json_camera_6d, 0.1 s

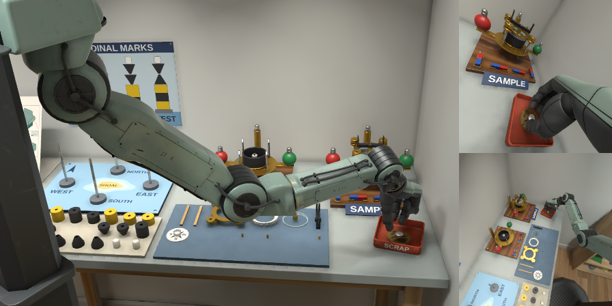R 434 179 1384, 6 88 46, 69 -37 62, 25, tips 19 34 149, 31 78 150, 8 77 150, -13 50 72. Base. Camera 878, -6 -89 -46
{"arm": {"position": [0.434, 0.179, 1.384], "rotation": [-0.722, -0.280, 0.633, 0.689, -0.374, 0.620], "gripper": 0.025, "thumb": [0.019, 0.034, 0.149], "index": [0.031, 0.078, 0.150], "middle": [0.008, 0.077, 0.150], "ring": [-0.013, 0.050, 0.072]}, "base": [0.000, 0.000, 0.000]}

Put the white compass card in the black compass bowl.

{"arm": {"position": [0.390, 0.172, 1.385], "rotation": [-0.790, -0.242, 0.563, 0.610, -0.399, 0.685], "gripper": 0.025, "thumb": [0.019, 0.034, 0.148], "index": [0.030, 0.078, 0.151], "middle": [0.008, 0.077, 0.150], "ring": [-0.013, 0.049, 0.078]}, "base": [0.000, 0.000, 0.000]}
